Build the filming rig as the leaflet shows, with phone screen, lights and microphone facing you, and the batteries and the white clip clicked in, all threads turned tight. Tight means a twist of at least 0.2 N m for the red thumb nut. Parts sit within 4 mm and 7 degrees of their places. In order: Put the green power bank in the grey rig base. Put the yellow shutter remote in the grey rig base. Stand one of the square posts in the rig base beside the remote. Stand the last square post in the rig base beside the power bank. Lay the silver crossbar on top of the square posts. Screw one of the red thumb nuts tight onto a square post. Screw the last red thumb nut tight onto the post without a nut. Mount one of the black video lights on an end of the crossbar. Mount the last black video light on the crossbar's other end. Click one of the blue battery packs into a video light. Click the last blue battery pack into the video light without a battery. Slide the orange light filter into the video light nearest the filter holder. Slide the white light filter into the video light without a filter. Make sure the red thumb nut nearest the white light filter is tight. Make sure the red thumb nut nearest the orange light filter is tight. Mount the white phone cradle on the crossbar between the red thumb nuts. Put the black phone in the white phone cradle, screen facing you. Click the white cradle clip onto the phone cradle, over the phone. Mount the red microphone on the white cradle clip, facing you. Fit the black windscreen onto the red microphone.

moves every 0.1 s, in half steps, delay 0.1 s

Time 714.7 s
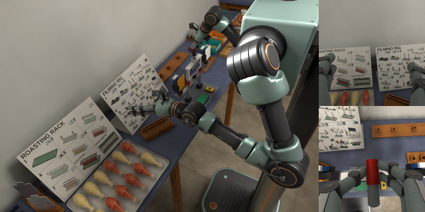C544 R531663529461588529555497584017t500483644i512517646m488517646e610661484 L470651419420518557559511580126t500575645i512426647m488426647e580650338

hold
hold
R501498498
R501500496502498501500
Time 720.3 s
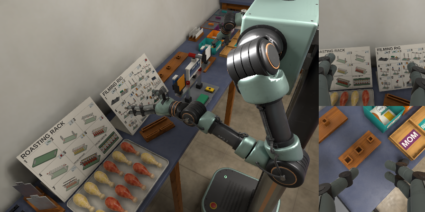C544 R586701594491590544597498523047t500467645i512531646m488531647e654621529 L471650420420518557559511580126t500575645i512426647m488426647e580650338

R571572538492518501500
R572572536492520501500
R572572534492520501500
R571572531493520500500
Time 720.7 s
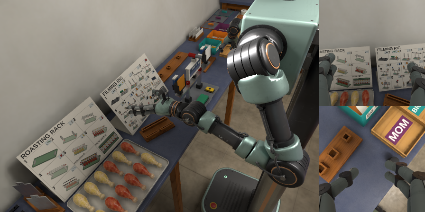C544 R601717602496592538600500510047t500467645i512531646m488531647e651628526 L471650420420518557559511580126t500575645i512426647m488426647e580650338

R565566526493520500500
R554554521494518498500
R538540512496516499500
R521522505498512499500
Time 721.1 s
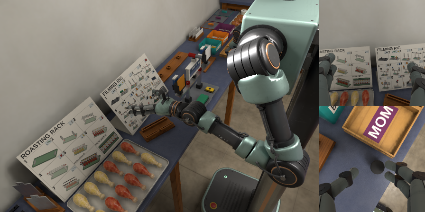C544 R613729607501594534600501496047t500467645i512531646m488531647e642635525 L471650420420518557559511580126t500575645i512426647m488426647e580650338

hold
R502498497
hold
hold
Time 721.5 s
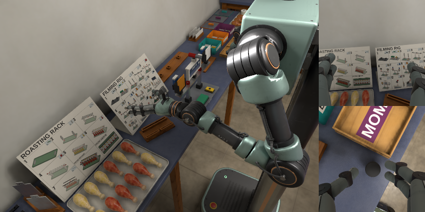C544 R614731607502594533600500494047t500467645i512531646m488531647e641636525 L471651420420518557559511580126t500575645i512426647m488426647e580650338

R501516498503500500500
R502536497t500504500i500496500m500496500
R501538496t500511500i500489500m500489500
R500528497t500508500i500493500m500493500
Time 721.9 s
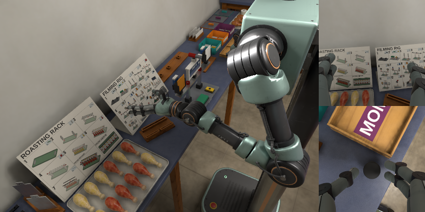C544 R614737607502594534600500494039t500471645i512527646m488527647e636639524 L471650420420518557559511580126t500575645i512426647m488426647e580650338

R500514497t500504499m500496499
Rt500502500i500498500m500497500
Rt500502500m500497500
Rt500508498i500494498m500493498
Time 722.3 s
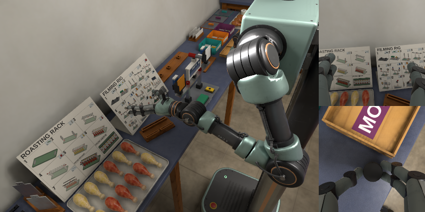C544 R614739607502594535600500494029t500476645i512523646m488522647e634639524 L471651420420518557559511580126t500575645i512426647m488426647e580650338

Rt500500501i500499500m500499500
R500498497t500505499i500496499m500496499
Rt500511497i500492498m500492498
Rt500514495i500490497m500489497
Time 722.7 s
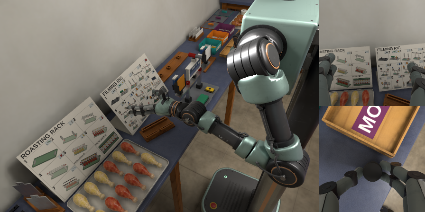C544 R614739607502594535600500494026t500478645i512521646m488521646e634640524 L471651420420518557559511580126t500575645i512426647m488426647e580650338

Ri500490497
Rt500514495i500488497m500488497
hold
hold
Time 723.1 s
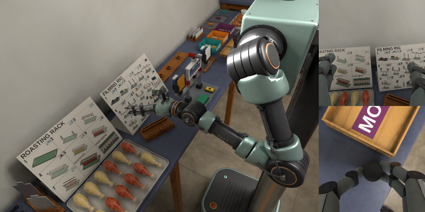C544 R614739607502594534600500494024t500479645i512521646m488519646e634640524 L471650420420518557559511580126t500575645i512426647m488426647e580650338

R500488497501496498500
R498478496502490494500
R497472490505480482500t500513496i500490497m500490497
R492468484508470471500t500512496m500491497
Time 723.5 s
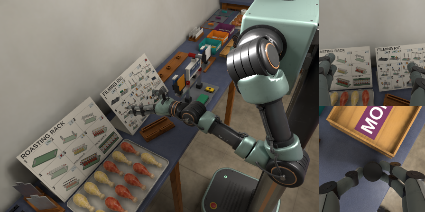C544 R614735607505593536600494502024t500479645i512521646m488519647e638639523 L471651420420518557559511580126t500575645i512426647m488426647e580650338

R485462477508462464500
R480458473510460458500t500511496i500491497
R479456471511460454500m500492497
R481458472511462454500
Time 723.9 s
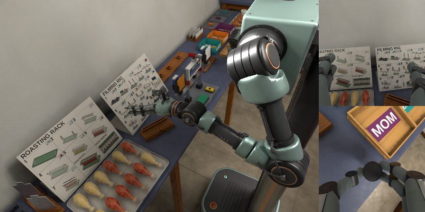C544 R610727602521586547589464527025t500478645i512521646m488519647e642640519 L471650420420518557559511580126t500575645i512426647m488426647e580650338

R481460472509464453500
R482462473507464451500t500512496m500491497
R484464474506466450500i500490497
R486466475505468447500t500513496
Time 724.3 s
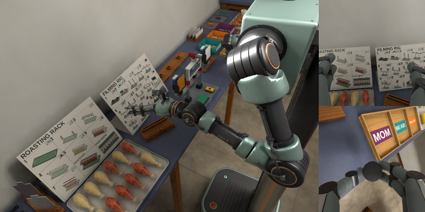C544 R607719597535573559561435545024t500478645i512521646m488519646e641646513 L471650420420518557559511580126t500575645i512426647m488426647e580650338

R486468478505468447500
R486470478504470446500
R487472481504472446500
R488474482502474445500t500511496i500491497
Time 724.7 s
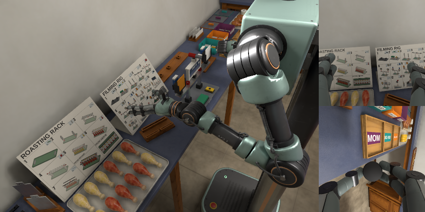C544 R604712593546555570520417552024t500478645i512521646m488520646e635652505 L470651420420518557559511580126t500575645i512426647m488426647e580650338

R490476483500476444500m500492497
R492478484500478444500
R493480485500478441500i500492498m500492498
R492482487499480443500
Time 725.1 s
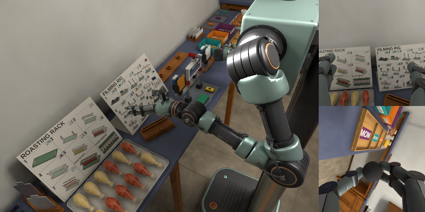C544 R602707590552534578475418552025t500478645i512521646m488520646e629656498 L470651420420518557559511580126t500575645i512426647m488426647e580650338

R494484488499484443500
R495486489497486442500
R495486489496488441500
R495486489496490441500
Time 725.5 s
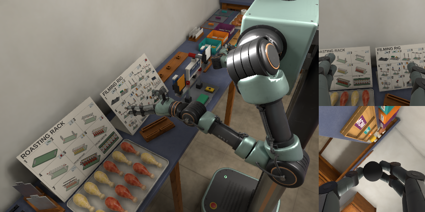C544 R601704588554513583438439549025t500479645i512521647m488520647e623658494 L470651420420518557559511580126t500575645i512426647m488426647e580650338

R497488490496490441500
R497490490496492441500t500510497
R497490493496494441500
R497490493493496441500t500509497m500492498
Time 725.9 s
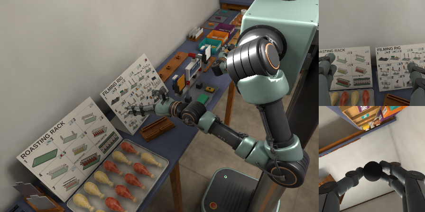C544 R600701586550492586415474546025t500478645i512521647m488520647e619659493 L470651420420518557559511580126t500575645i512426647m488426647e580650338

R499492492494500439500m500493498
R499492492493500441500i500492498
R499492494493500444500
R501492496494502447500i500493498
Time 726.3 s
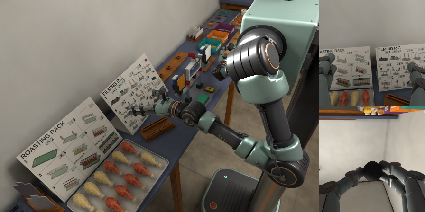C544 R599700585542477588413516546025t500478645i512521647m488520647e616659493 L470651420420518557559511580126t500575645i512426647m488426647e580650338

R500494497494504457500t500508497
R500496497494504467500
R500496497497502480500m500494498
Rt500510497i500492498m500493498
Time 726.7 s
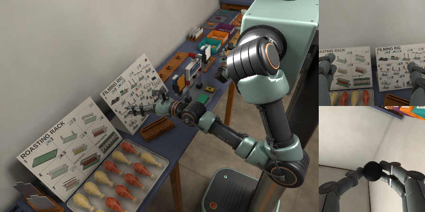C544 R598699585537470588421539547025t500478645i512521647m488520647e614659494 L470651420420518557559511580126t500575645i512426647m488426647e580650338

Rt500511496i500491497m500492497
hold
hold
Rt500512496i500491497m500491497
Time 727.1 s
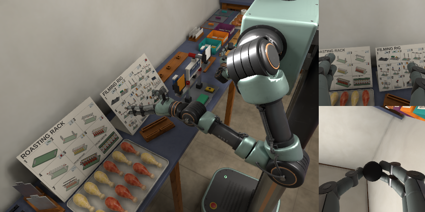C544 R598699584537470588421539547024t500478645i512521646m488519646e615659494 L470651420420518557559511580126t500575645i512426647m488426647e580650338

Rt500513496i500490497
R501500498t500513495
hold
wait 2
B500503500
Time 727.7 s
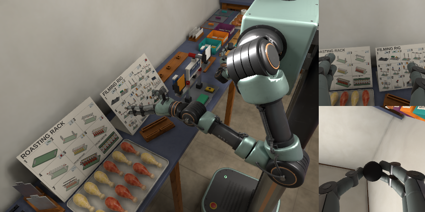C544 R598699584537470588421539547024t500479645i512521646m488519646e614659494 L470651420420518557559511580126t500575645i512426647m488426647e580650338

B500513500
B500526500
B499540500
B499550500
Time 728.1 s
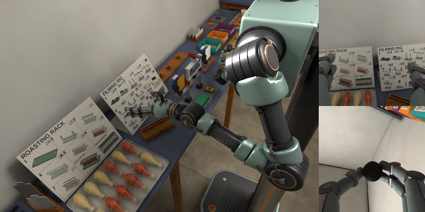C544 R594700577537470588421539547024t500479645i512521646m488519646e610659485 L466650413420518557559512580126t500575645i512426647m488426647e574650329

B499558500
R500494493 B500562500
B500563500
B500560500
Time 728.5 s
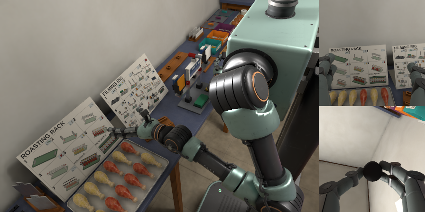C544 R580699553537469588421539547024t500479645i512521646m488519646e596659462 L452651388420518557559511580126t500575645i512426647m488426647e561650307

B499554500
B499546500
B500536500
B500525500
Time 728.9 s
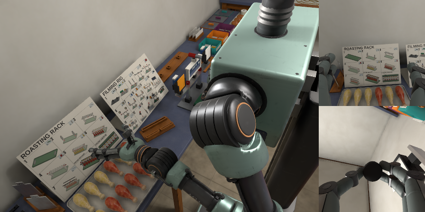C544 R569698535537469588421539547024t500479645i512521646m488519646e586659445 L441651370420518557559511580126t500575645i512426647m488426647e551650289

B500510500
hold
hold
hold
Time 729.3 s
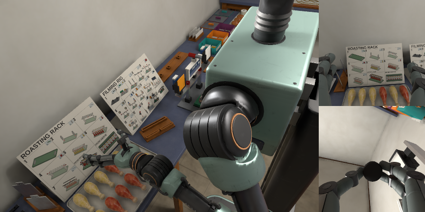C544 R568699534537470588421539547024t500479645i512521646m488519646e584659443 L440650369420518557559511580126t500575645i512426647m488426647e550650287

hold
hold
hold
hold
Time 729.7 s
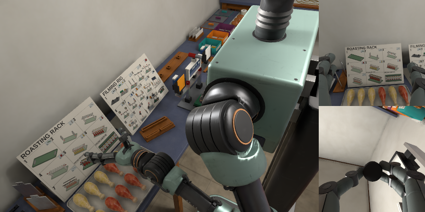C544 R568699533537470588421539547024t500479645i512521646m488519646e584659443 L440651368420518557559511580126t500575645i512426647m488426647e550650287

hold
hold
R501496498494496488500
R499490492491490474500
